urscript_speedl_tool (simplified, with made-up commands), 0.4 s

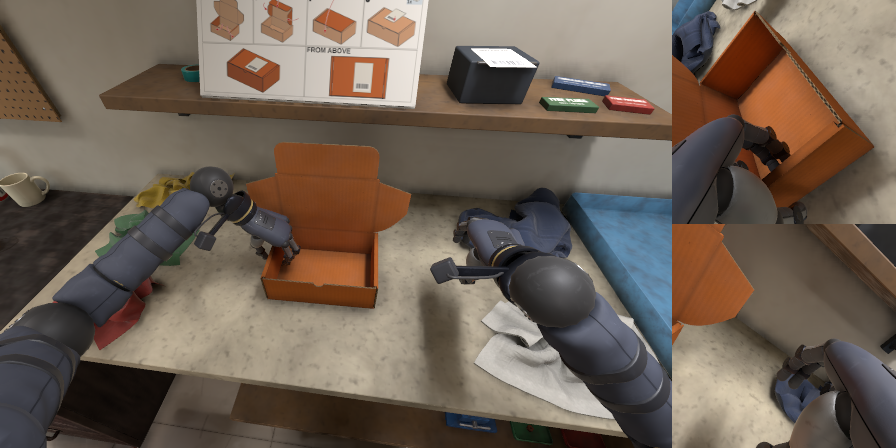R 232 410 338, 4 94 34, 13 -34 93, 62, tips 15 8 124, 24 85 125, 7 85 125, -10 41 66, -21 39 59. L -141 524 435, -9 98 15, -99 -10 10, 33, tips 15 -23 124, 24 -71 125, 6 -71 125, -10 -41 64, -21 -39 58. Base. Head 8 44. Camera 1392, 0 69 72, 100 0 0

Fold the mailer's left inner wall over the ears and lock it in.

right: speedl(in_tool([0.000, 0.000, 0.000, 0.00, 0.00, 0.00]), a=5)
right: rq_move(90)
right: set_thumb([0.000, 0.000, 0.000])
right: set_index([0.000, 0.000, 0.000])
right: set_middle([0.000, 0.000, 0.000])
right: set_ring([0.000, 0.000, 0.000])
right: set_little([0.000, 0.000, 0.000])
left: speedl(in_tool([-0.007, 0.010, -0.067, 0.08, 0.19, 0.04]), a=5)
left: rq_move(166)
left: set_thumb([0.000, 0.000, 0.000])
left: set_index([0.000, 0.000, 0.000])
left: set_middle([0.000, 0.000, 0.000])
left: set_ring([0.000, 0.001, 0.006])
left: set_little([0.000, 0.000, 0.000])
set_base([0.000, 0.000, 0.000])
set_head([0.00, 0.00])
